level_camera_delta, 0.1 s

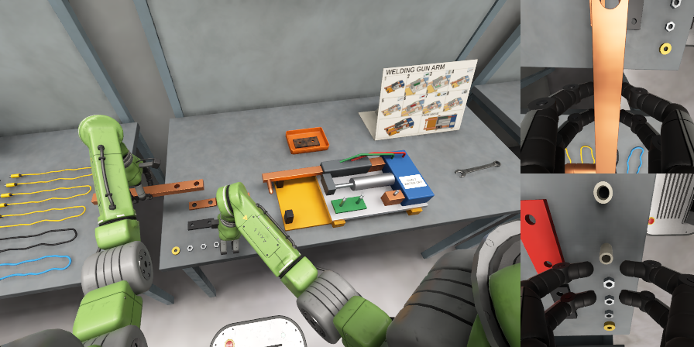R -107 788 296, -17 99 -3, 16 0 -99, 26, tips 18 -21 131, 18 21 130, -18 21 130, -18 -21 130. L -358 652 396, 0 100 0, 16 0 -99, 23, tips 19 20 146, 18 -20 146, -18 -19 146, -18 20 146. Base. Head -9 54. Camera 815, 0 81 58, 100 0 0

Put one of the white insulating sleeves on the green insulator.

R501517499500500500501t500500500i500500500m500500500r500500500 L500494500500500500485t500473486i500539477m500538478r500462478 B500500500
